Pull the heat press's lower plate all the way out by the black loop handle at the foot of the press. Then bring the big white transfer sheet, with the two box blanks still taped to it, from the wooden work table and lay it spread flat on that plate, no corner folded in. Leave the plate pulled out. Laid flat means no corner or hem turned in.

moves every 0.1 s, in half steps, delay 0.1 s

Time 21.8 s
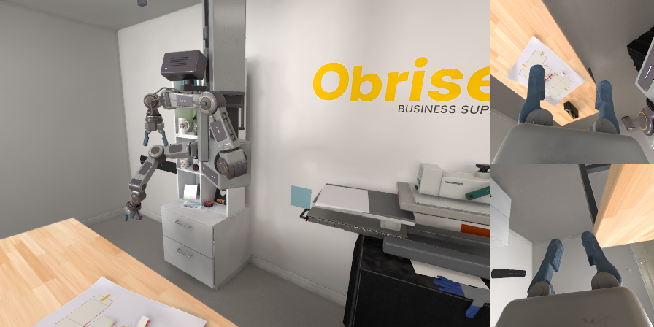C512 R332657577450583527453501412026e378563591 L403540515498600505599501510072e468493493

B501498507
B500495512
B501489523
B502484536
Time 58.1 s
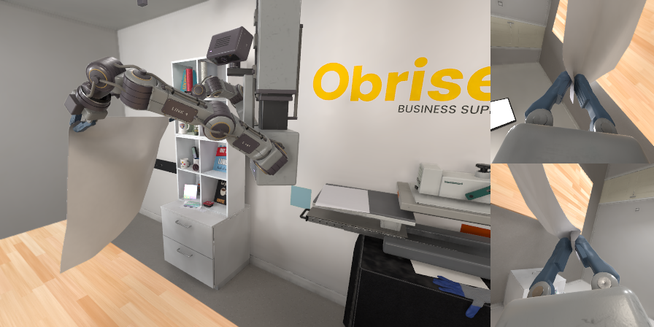C512 R414511525425564484436423494001e490481579 L393511407432564535559577476001e481506418

hold
B500500498
B500501497
B500501496
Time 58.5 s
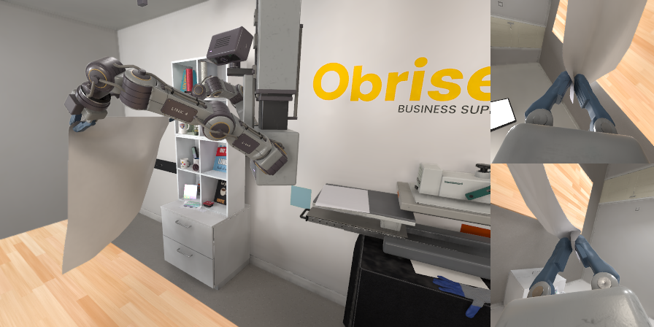C512 R414511525424564484436423495001e490481579 L392511408432564536559577476001e481506418

B499500496
B499500495
B499500495
B499500494
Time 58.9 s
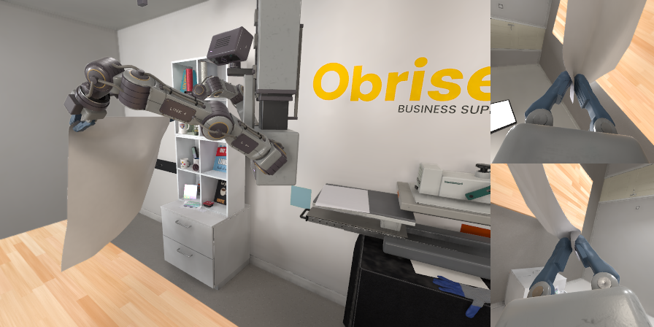C512 R414511527424564485436423495001e491481580 L391511409432564536559577475001e480506419

B499500494
B499501493
B499501493
B499500493
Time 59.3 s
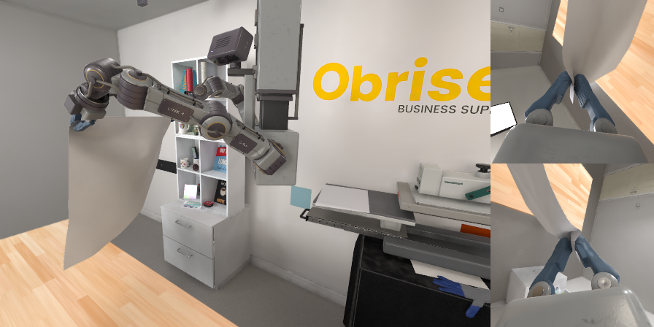C512 R415511529424564487436423497001e493481580 L390511412433564538559577474001e478506419

B499500492
B499501492
B499501492
B499500491
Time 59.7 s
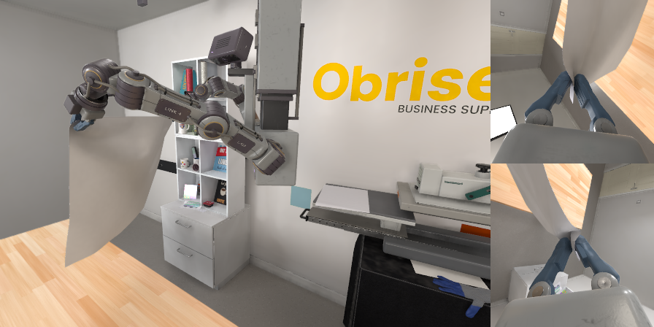C512 R416511531424564488436423498001e495481581 L388511415434564539558577473001e477506420

B499500491
B499501491
B499501491
B499500491
